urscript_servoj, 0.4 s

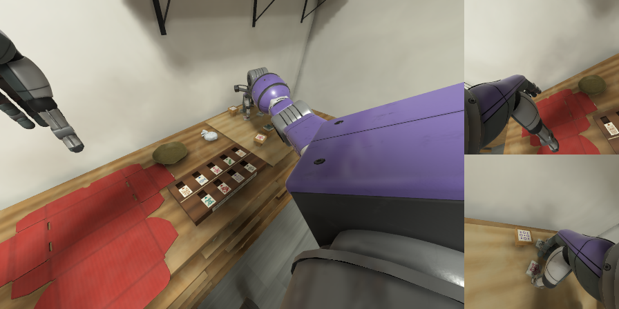R joints 82 53 -5 40 28 -64 13, 544 -693 850, -1 0 -100, 67 -74 -1, 42, tips 15 18 125, 24 75 125, 6 76 125, -10 41 66. L joints 129 8 -63 102 63 -115 81, 480 -64 1109, 0 0 -100, -100 0 0, 96, tips 15 12 123, 21 -106 124, 4 -106 125, -13 -107 122. Torso joints 355. Base. Head -52 43. Camera 158 -66 1239, 44 -58 -68, -79 -61 0
servoj([1.4326, 0.9312, -0.0854, 0.6941, 0.4872, -1.1181, 0.2222]) # right
rq_move(143) # right
set_thumb([0.015, 0.018, 0.125]) # right
set_index([0.024, 0.075, 0.125]) # right
set_middle([0.006, 0.076, 0.125]) # right
set_ring([-0.010, 0.041, 0.066]) # right
servoj([2.2584, 0.1388, -1.0977, 1.7732, 1.1048, -2.0094, 1.4068]) # left
rq_move(0) # left
set_thumb([0.015, 0.012, 0.123]) # left
set_index([0.021, -0.106, 0.124]) # left
set_middle([0.004, -0.106, 0.125]) # left
set_ring([-0.013, -0.107, 0.122]) # left
set_torso([0.355])
set_base([0.000, 0.000, 0.0000])
set_head([-0.9156, 0.7543])

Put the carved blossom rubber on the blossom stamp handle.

servoj([1.4164, 0.9146, -0.0838, 0.6536, 0.4756, -1.0588, 0.2332]) # right
rq_move(133) # right
set_thumb([0.015, 0.016, 0.125]) # right
set_index([0.024, 0.077, 0.125]) # right
set_middle([0.006, 0.078, 0.125]) # right
